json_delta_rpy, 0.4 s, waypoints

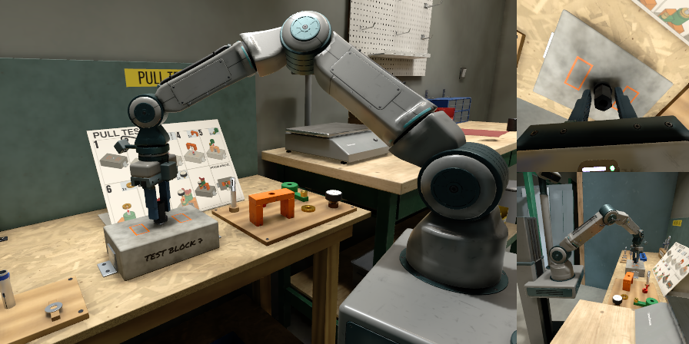R 608 229 92, 2 -1 -100, 40 -92 1, 38. Base. Camera -7 603 355, 62 -74 -25, -77 -64 -2

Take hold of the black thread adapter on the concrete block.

{"arm": {"position": {"x": -1.0, "y": 1.0, "z": 0.9}, "rotation": {"roll": 0.1, "pitch": 0.0, "yaw": -0.3}, "grip": 0.00}, "base": {"forward": -0.1, "left": 0.0, "turn_left": 0.0}}
